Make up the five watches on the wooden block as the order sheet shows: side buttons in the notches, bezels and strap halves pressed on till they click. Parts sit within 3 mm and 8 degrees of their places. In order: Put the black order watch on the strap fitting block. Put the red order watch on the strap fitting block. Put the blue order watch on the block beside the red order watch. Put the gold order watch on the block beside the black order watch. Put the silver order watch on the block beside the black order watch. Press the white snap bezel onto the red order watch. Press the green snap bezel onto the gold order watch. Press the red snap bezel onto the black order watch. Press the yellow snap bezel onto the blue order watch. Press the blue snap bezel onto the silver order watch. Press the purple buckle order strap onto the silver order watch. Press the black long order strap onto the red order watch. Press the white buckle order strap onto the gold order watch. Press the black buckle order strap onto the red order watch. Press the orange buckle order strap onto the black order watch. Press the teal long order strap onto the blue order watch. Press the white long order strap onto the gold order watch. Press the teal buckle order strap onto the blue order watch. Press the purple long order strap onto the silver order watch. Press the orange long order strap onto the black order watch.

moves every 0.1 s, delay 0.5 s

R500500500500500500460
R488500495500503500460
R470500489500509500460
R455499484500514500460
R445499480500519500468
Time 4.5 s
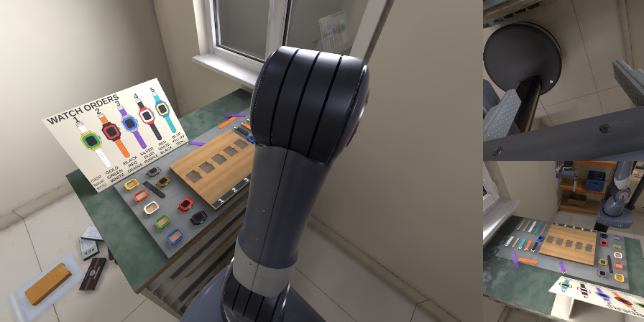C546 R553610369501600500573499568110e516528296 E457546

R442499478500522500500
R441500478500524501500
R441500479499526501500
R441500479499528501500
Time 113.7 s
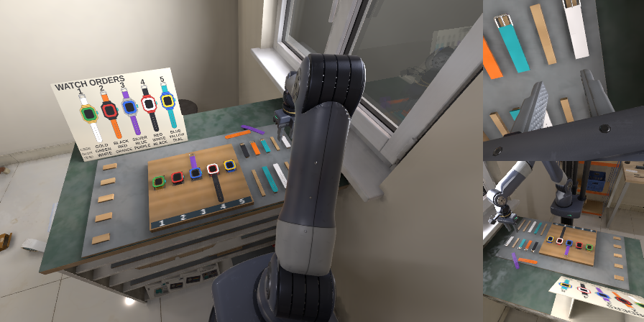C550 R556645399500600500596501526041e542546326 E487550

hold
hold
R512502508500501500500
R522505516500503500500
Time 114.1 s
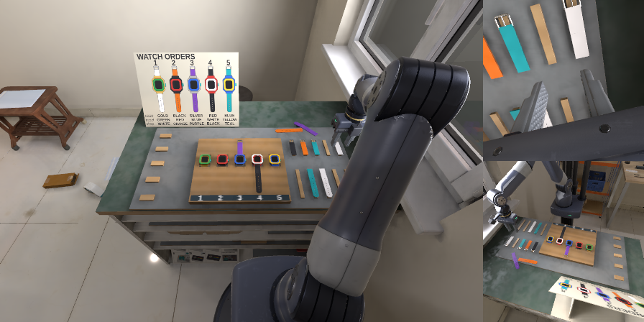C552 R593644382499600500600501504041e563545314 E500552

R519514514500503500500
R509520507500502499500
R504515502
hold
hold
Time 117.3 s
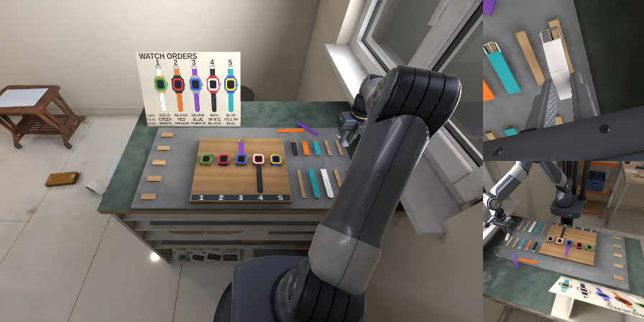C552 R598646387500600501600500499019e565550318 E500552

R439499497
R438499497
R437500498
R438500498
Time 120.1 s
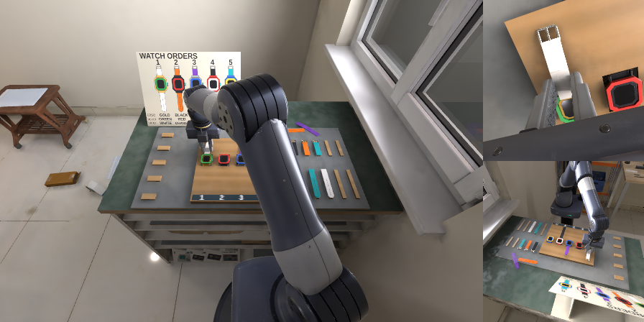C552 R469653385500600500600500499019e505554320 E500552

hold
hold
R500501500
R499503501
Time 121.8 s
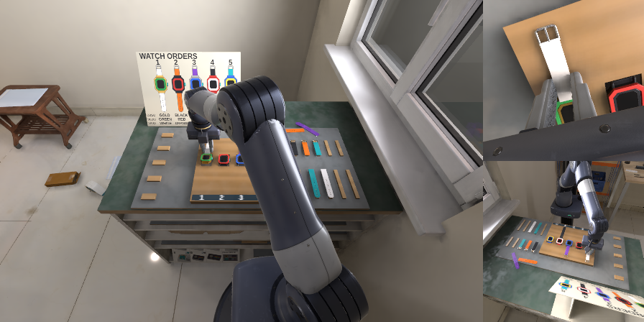C552 R469656386500600500600500499019e504556321 E500552

R500491499
R501492499
hold
hold
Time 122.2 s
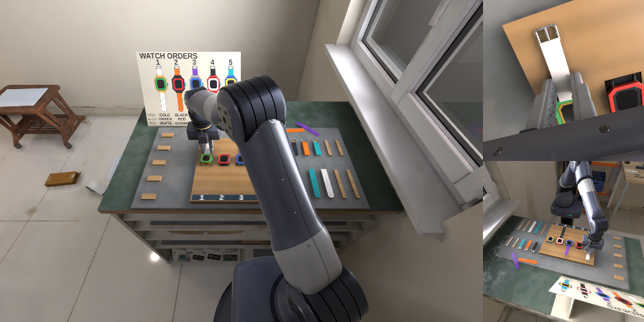C552 R469655386500600500600500499019e505556321 E500552

hold
R501501506
R501503512
R501506509
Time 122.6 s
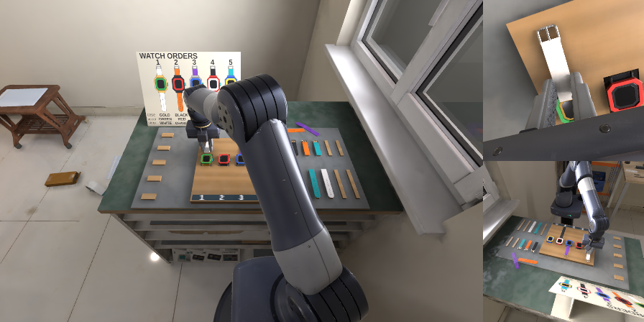C552 R469653386500600500600500499019e505555320 E500552

R501507502
R501504499
hold
hold
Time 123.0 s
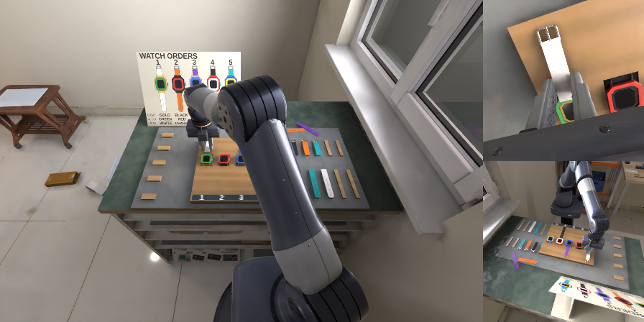C552 R469654388500600500600500499019e505555321 E500552

R501501499499500500519
hold
hold
hold
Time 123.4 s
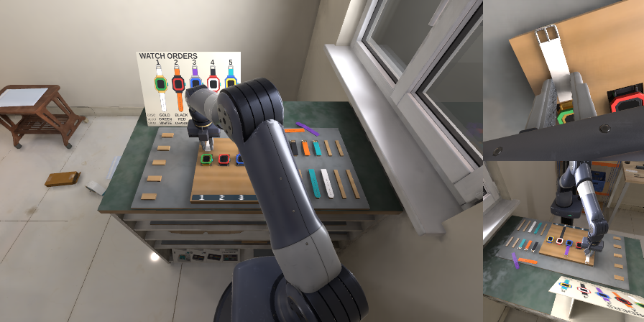C552 R469656389500600501600500499019e504558323 E500552

hold
hold
hold
hold
hold
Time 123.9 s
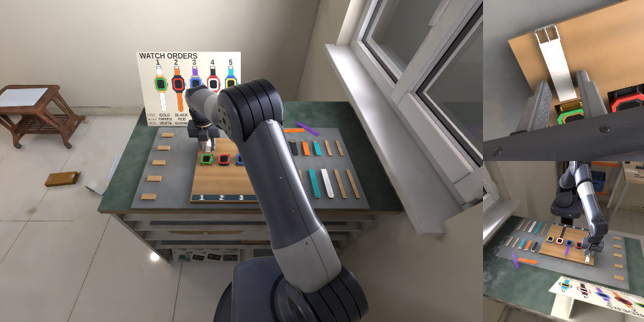C552 R469656389500600500600500499037e504558323 E500552

R501491499
R501483499
R501478499
R501479500
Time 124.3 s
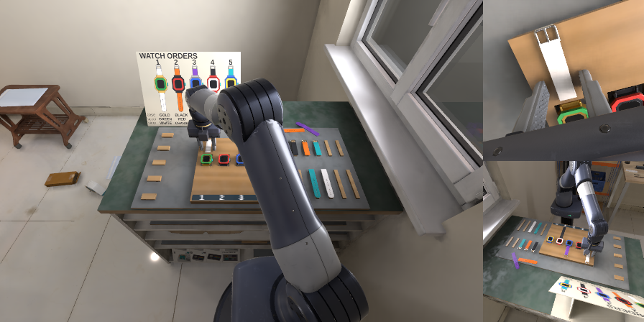C552 R469656389500600500600500499038e504558323 E500552

R501486500
hold
hold
hold
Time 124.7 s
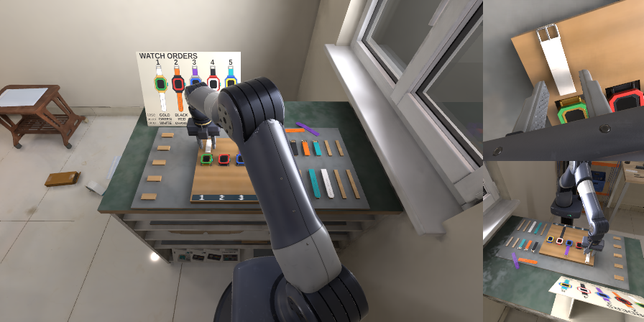C552 R469653389500600500600500499038e505557322 E500552

hold
hold
R501511498500500500496
R501522498
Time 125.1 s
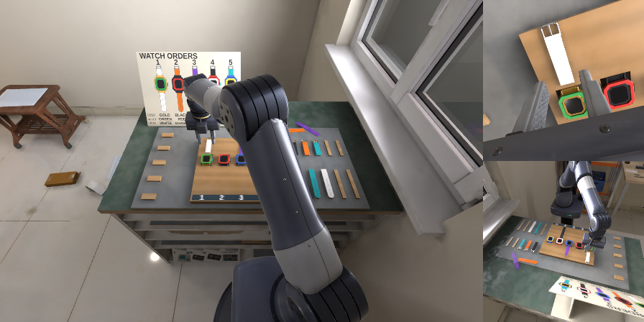C552 R469647389500600500600500499038e506555321 E500552

R501522499
R501514499
R501506499
hold
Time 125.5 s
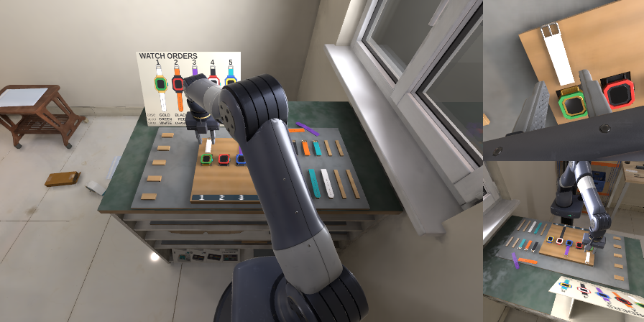C552 R469647389500600500600500499038e506555321 E500552

hold
hold
R501499499501500500477
hold
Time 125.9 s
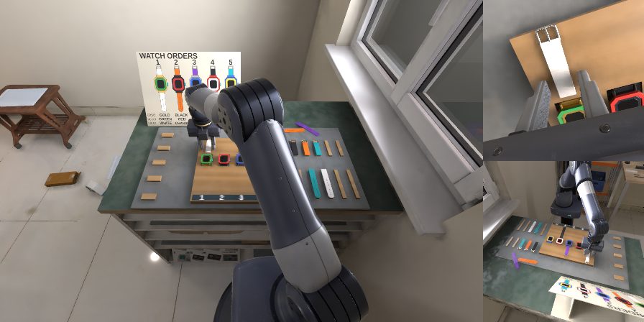C552 R469656389500600500600500499034e504558323 E500552

hold
hold
hold
hold
hold
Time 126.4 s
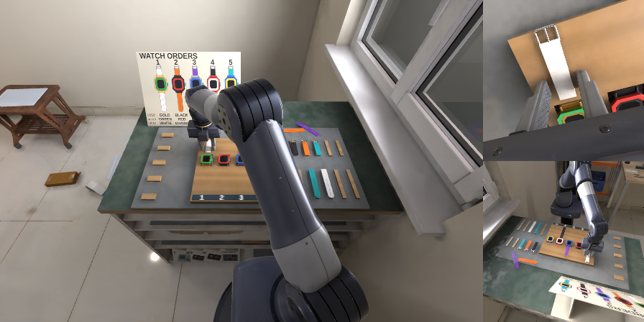C552 R469657389500600500600500499029e504558323 E500552

hold
R501494497
R501490495499499500500
R501490491
R501493490
R501497492
hold
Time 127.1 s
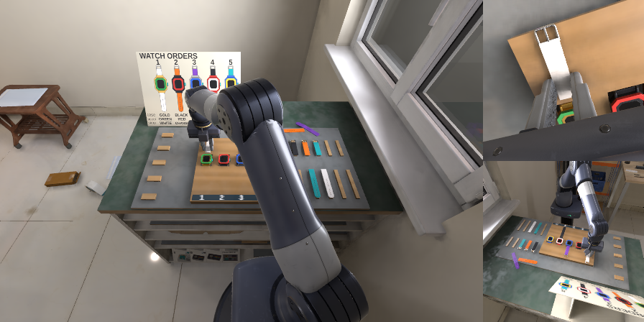C552 R469657389501600500600499499019e504558323 E500552

hold
hold
hold
R501503500
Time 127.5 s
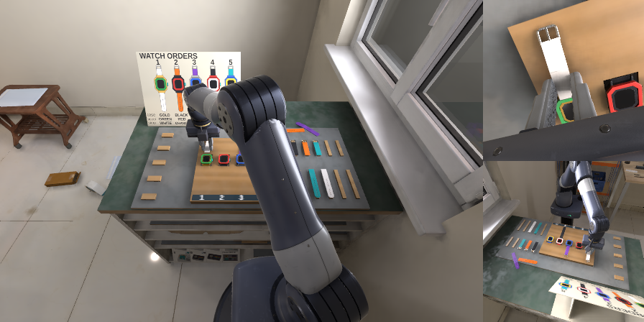C552 R469653386501600500600499499019e505555321 E500552

R500507500
R500509500
R501508500
R501505499
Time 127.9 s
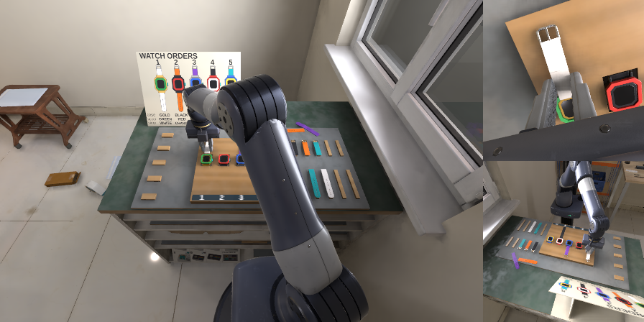C552 R469653385501600499600499499019e505555320 E500552

hold
R502500499
R502497499500501500500
R502496499
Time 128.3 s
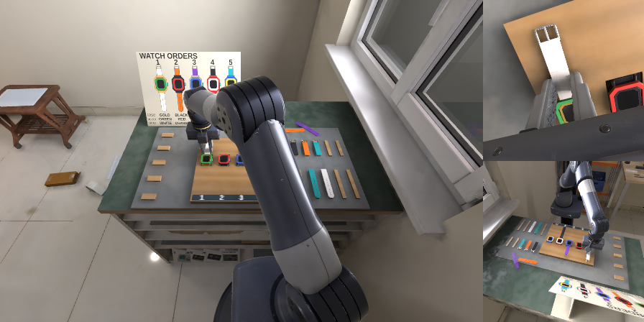C552 R468656386501600499600499499019e504556321 E500552

hold
hold
hold
R501500499
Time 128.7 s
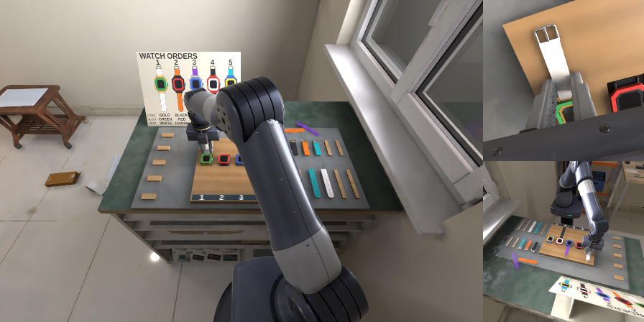C552 R468657386500600500600500500019e504557321 E500552

R501501499500501500500
R501501499
R501500499500501500500
hold
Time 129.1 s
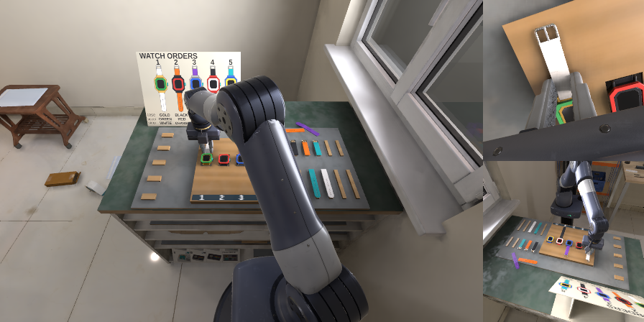C552 R469656386500600500600500499019e505556321 E500552

hold
R502499499500500500519
hold
R501499499
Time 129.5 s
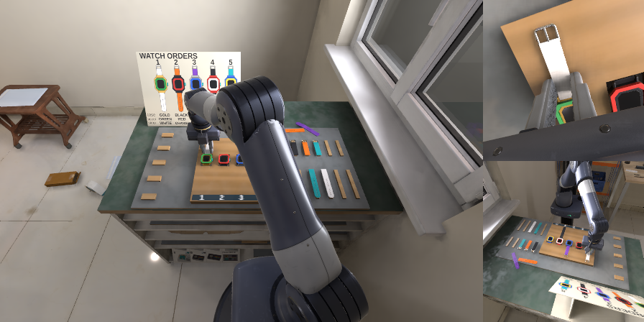C552 R469657386501600500600499498019e504556321 E500552

hold
hold
hold
hold
hold
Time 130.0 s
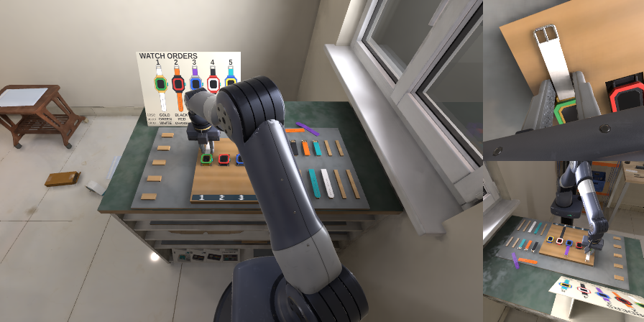C552 R469657386501600500600499497029e504556321 E500552

R505487499
R512477499
R532480500
R551492501
R562497502
R564499502
R563499502
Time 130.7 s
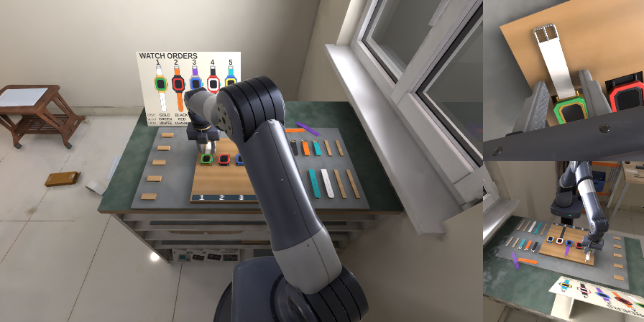C552 R469655386501600500600499497038e505555320 E500552

R564499501500500500500
R563499501
R563499502
R563499502
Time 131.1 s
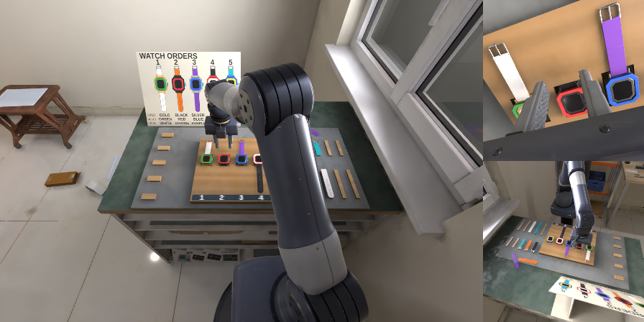C552 R488650386500600500600499497038e515548318 E500552

R562499501
R556499501
R550500501500500500500
R540501501
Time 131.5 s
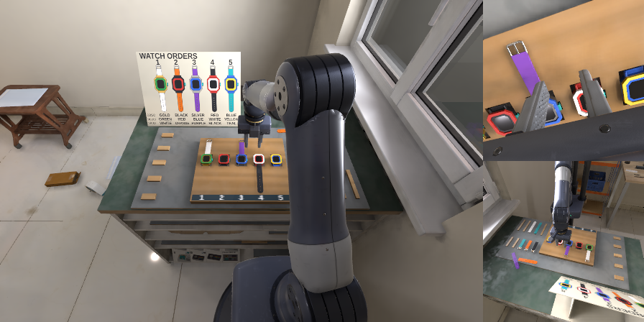C552 R516650387500600500600500497038e528545317 E500552

R528502501
R515502500
hold
hold
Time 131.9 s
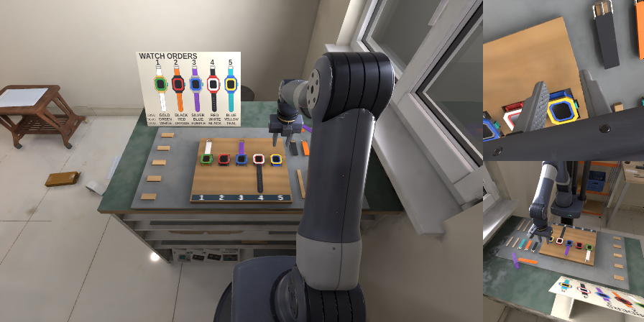C552 R542650388500600500600500497038e540544317 E500552

R500499499
hold
hold
hold
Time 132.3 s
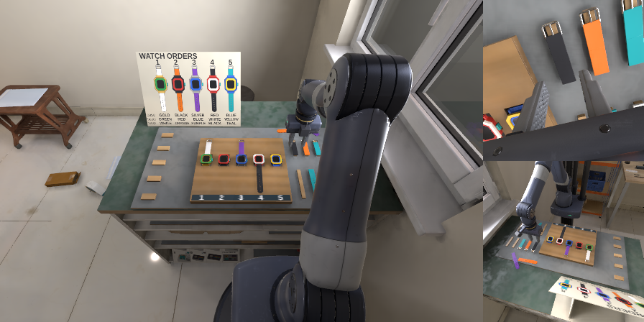C552 R555651388500600500600500497038e546545318 E500552

R499499499
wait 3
R498503499500499490496
R497507498500498481500
R497509498501499485500
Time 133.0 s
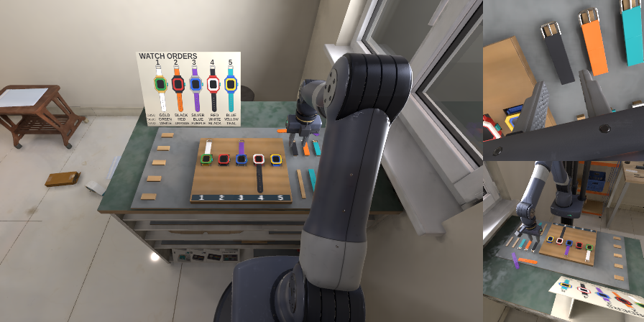C552 R555651388500600500600500497038e546545318 E500552

R501511499
R504513499500500499500
R504513500
R502510499
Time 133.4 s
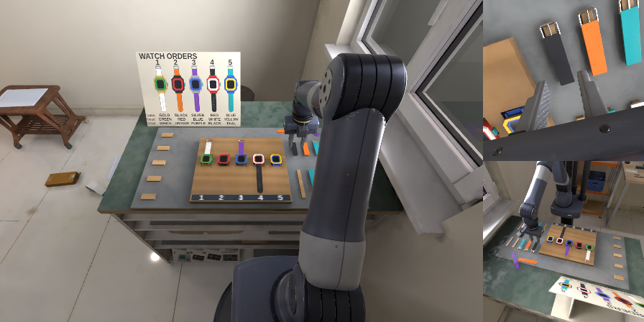C552 R554652388510600499600490498034e544545319 E500552

R501506499
R501503499
hold
hold
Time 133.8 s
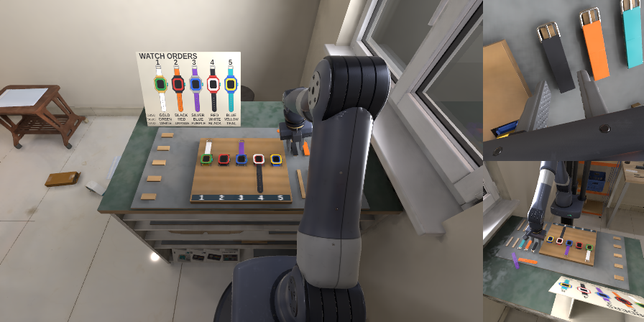C552 R555657388519598500598481498034e541547321 E500552

R500499499500500500477
hold
hold
hold
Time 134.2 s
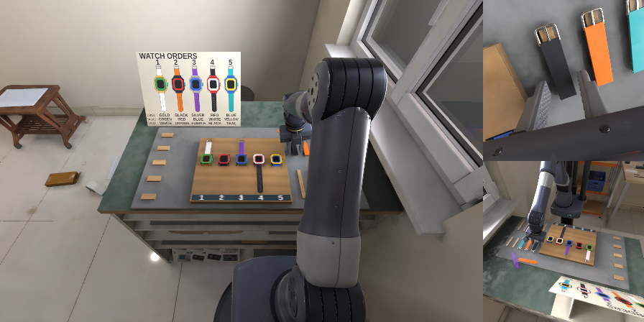C552 R555660388519598500598481499034e541548322 E500552

hold
hold
hold
hold
R501500499500500500523
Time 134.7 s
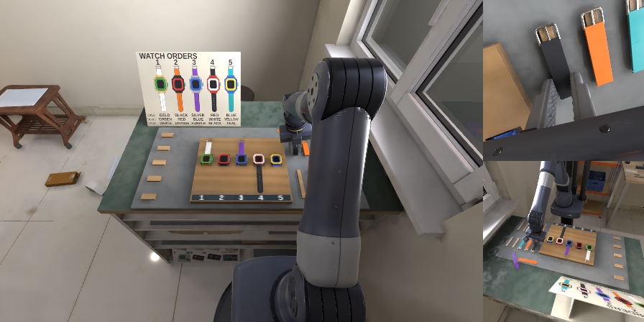C552 R555660388519598500598481499015e541548322 E500552

hold
hold
hold
hold
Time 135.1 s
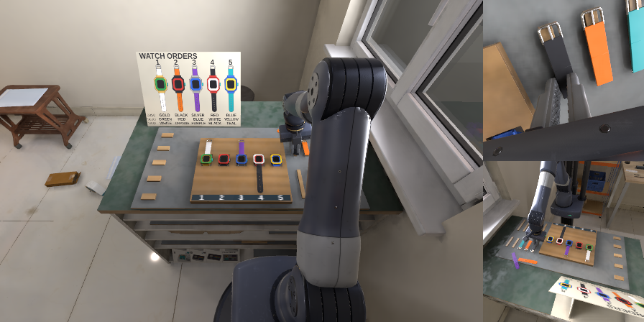C552 R555659388519598500598481499012e541548322 E500552

hold
hold
hold
R499493499
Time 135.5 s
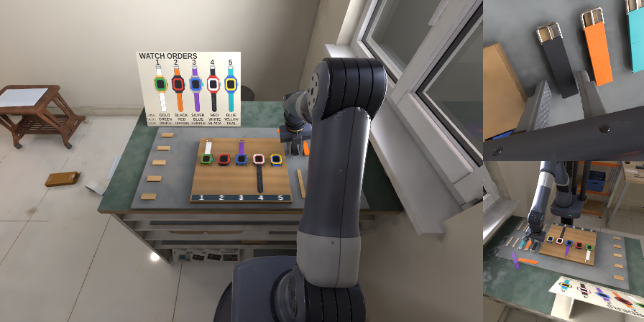C552 R555660388519598500598481499035e541548322 E500552

R497486499
R496479500
R496478499
R498485499
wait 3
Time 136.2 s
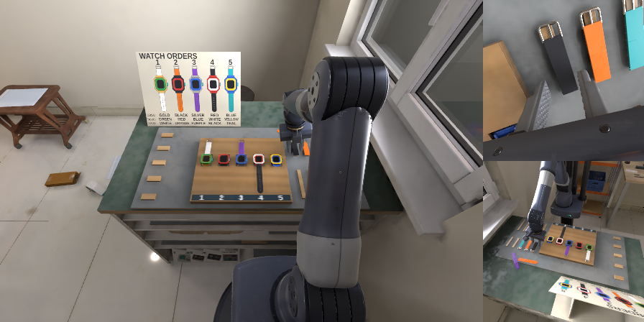C552 R555657388519598500598481499035e541547321 E500552

hold
R506502499500500514500
R510505500499500526500
R509508501500500520500
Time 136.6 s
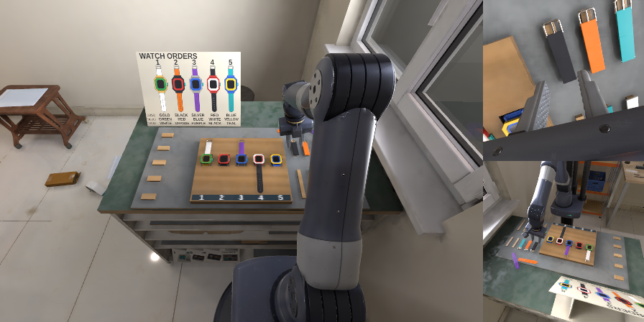C552 R554651388519598500598481499035e540545318 E500552

R502511500
R499513499
R499512499
R500510499
R500507498
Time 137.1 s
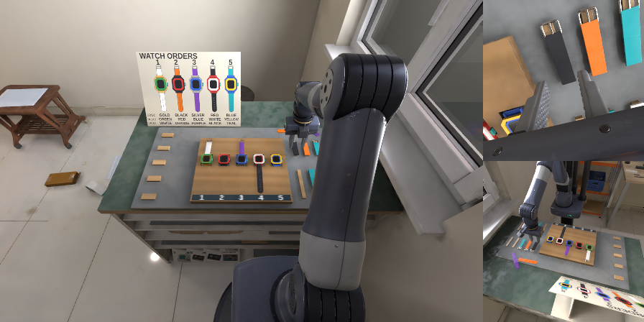C552 R556652388500600499600500499035e546546319 E500552

R500503499
hold
hold
hold
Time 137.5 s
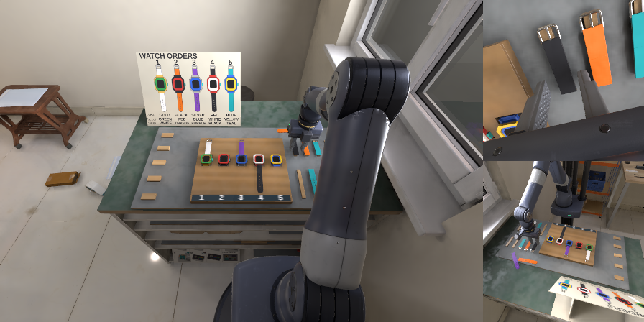C552 R556657388494600500600506499035e549548321 E500552

R500500499500500500476
hold
R500499499
hold
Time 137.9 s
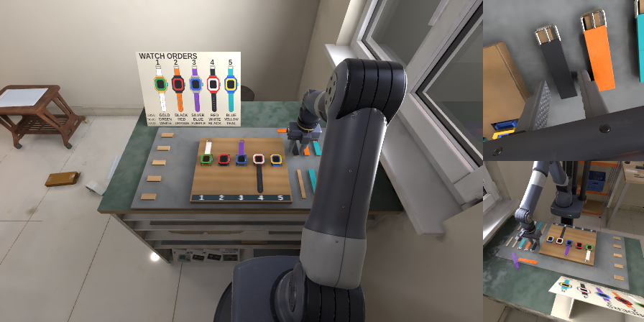C552 R556660388494600499600506499035e549549322 E500552

hold
hold
hold
hold
R500490499
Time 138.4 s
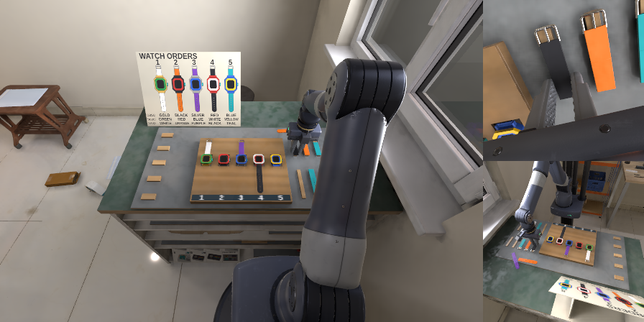C552 R556660388494600499600506499020e549549322 E500552

R500479499
R495469499
R487465498
R469472496500500499500
R453484495500500498500
R444494494500500497500
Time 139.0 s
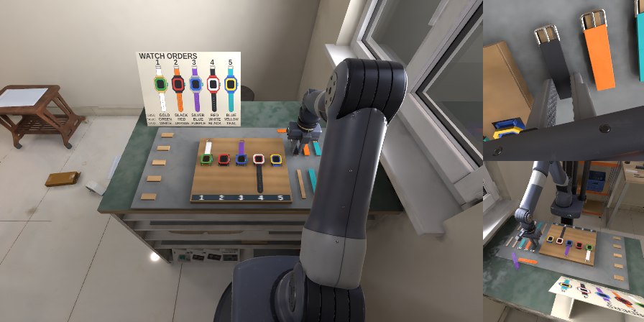C552 R556658388494600499600506499019e549548322 E500552

R444500494500500498500
R452507495500500499500
R460515496500500499500
R474520497
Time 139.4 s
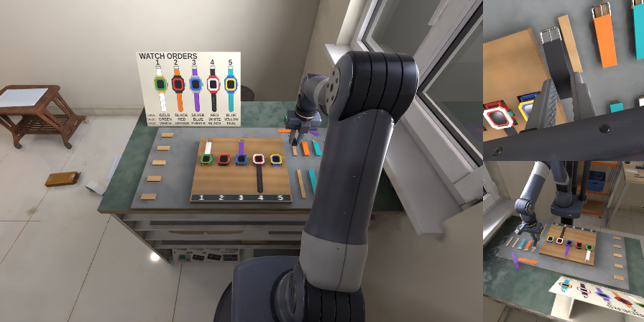C552 R549645388494600500600506499019e544543316 E500552

R487521498
R496514499501500500500
hold
R501499499
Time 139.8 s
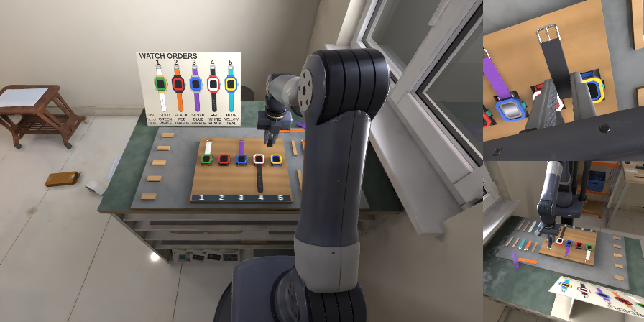C552 R526645386498600500600502499019e534542314 E500552

hold
hold
hold
hold
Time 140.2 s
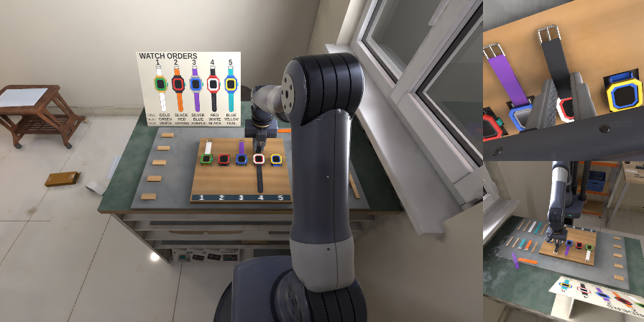C552 R518653385499600500600501499019e529545318 E500552

hold
hold
R500503499
R500508499
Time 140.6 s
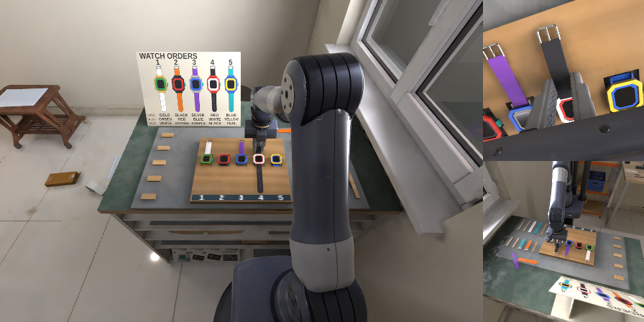C552 R518653385499600500600501499019e529544317 E500552

R501510499
R501509499
R501505499
hold
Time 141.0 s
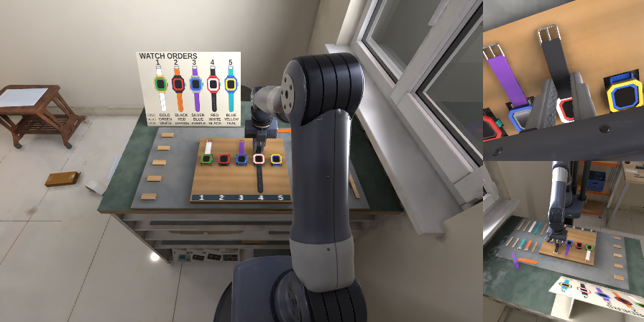C552 R518653385499600500600501499019e529544317 E500552

R501500499
R501497499
R501496499
hold
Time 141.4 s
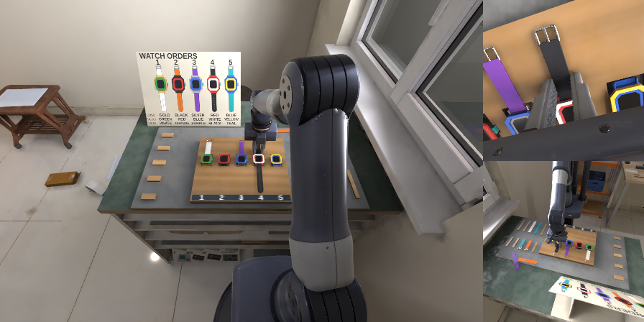C552 R518657385499600500600501499019e529546319 E500552

hold
hold
R501501499
R501502499
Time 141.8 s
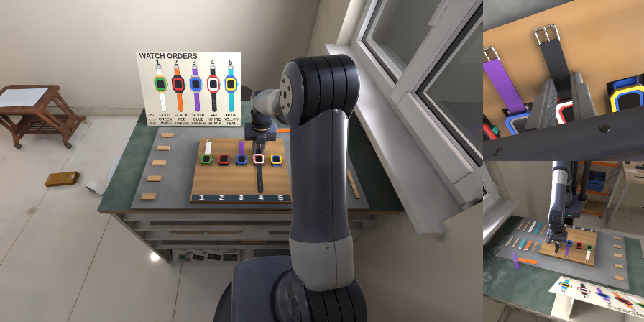C552 R518656385499600500600501499019e529546319 E500552

hold
R500500499
hold
hold
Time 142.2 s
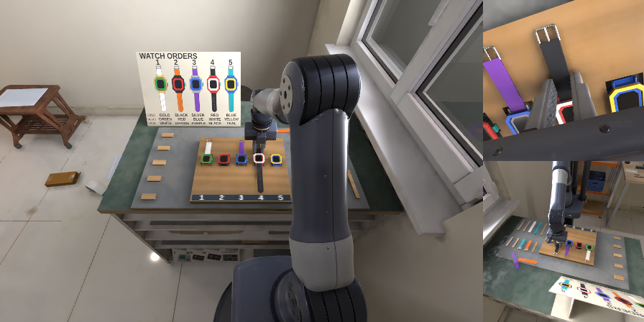C552 R518656385499600500600501499019e529545319 E500552

hold
R501500499500500500519
hold
hold
